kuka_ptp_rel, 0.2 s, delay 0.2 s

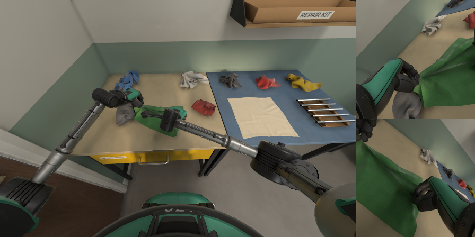R joints 47 15 -70 97 0 -90 81, 495 17 796, 11 -2 -99, 97 -23 11, 0, tips 15 46 121, 20 60 125, 4 55 124, -13 53 121, -28 55 109. L joints 24 36 -22 105 30 -60 15, 563 203 842, 16 -5 -99, -95 24 -17, 0, tips 16 -47 121, 21 -60 126, 4 -52 124, -12 -50 122, -28 -52 109. Torso joints 255. Base. Head 0 46. Camera 128 0 1301, 61 0 -79, 0 -100 0

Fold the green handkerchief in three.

R: PTP_REL {A1 0.43, A2 0.58, A3 0.50, A4 1.48, A5 0.04, A6 -0.56, A7 -0.67}
R: SET_thumb({thumb_x -0.3, thumb_y 1.2, thumb_z 0.3})
R: SET_index({index_x 0.3, index_y -1.4, index_z -0.5})
R: SET_middle({middle_x -0.1, middle_y -1.0, middle_z 0.0})
R: SET_ring({ring_x 0.0, ring_y -0.9, ring_z 0.0})
R: SET_little({little_x 0.0, little_y -1.0, little_z 0.0})
L: PTP_REL {A1 0.04, A2 -0.03, A3 -0.03, A4 -0.08, A5 0.00, A6 0.01, A7 -0.02}
